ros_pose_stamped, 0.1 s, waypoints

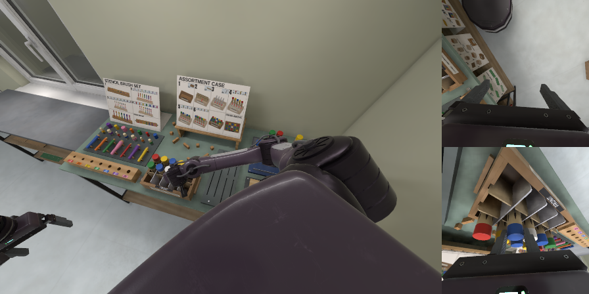R 516 -105 936, 55 -11 -83, 19 98 0, 34. L 510 344 1067, 0 0 -100, 0 100 0, 110. Base. Head -41 54. Camera 112 -46 1633, 44 -38 -81, -65 -76 0
right_pose: {position: {x: 0.5161, y: -0.1052, z: 0.9363}, orientation: {x: 0.094, y: 0.951, z: -0.027, w: 0.293}}
right_gripper: {position: 0.0343}
left_pose: {position: {x: 0.5100, y: 0.3436, z: 1.0670}, orientation: {x: 0.000, y: -1.000, z: 0.001, w: 0.001}}
left_gripper: {position: 0.1100}
base: {forward: 0.0000, left: 0.0000, turn_left: 0.000}
head: {pan: -0.711, tilt: 0.948}

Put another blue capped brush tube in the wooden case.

right_pose: {position: {x: 0.5158, y: -0.1049, z: 0.9293}, orientation: {x: 0.090, y: 0.951, z: -0.029, w: 0.295}}
right_gripper: {position: 0.0306}
left_pose: {position: {x: 0.5100, y: 0.3432, z: 1.0671}, orientation: {x: 0.000, y: -1.000, z: 0.001, w: 0.001}}
base: {forward: 0.0001, left: -0.0001, turn_left: 0.000}
head: {pan: -0.699, tilt: 0.948}
